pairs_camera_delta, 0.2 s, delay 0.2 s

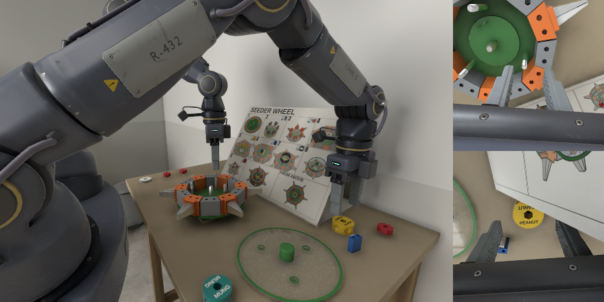R 270 121 479, 2 97 24, 85 -14 52, 65. L -32 37 628, 2 97 24, -6 -24 97, 36. Base. Camera 300, -2 -97 -24

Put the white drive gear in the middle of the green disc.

R: position x=+0 y=+0 z=+0 | L: position x=-103 y=-11 z=+55 rotation rx=+0.1 ry=-1.4 rz=+0.0 grip=+28
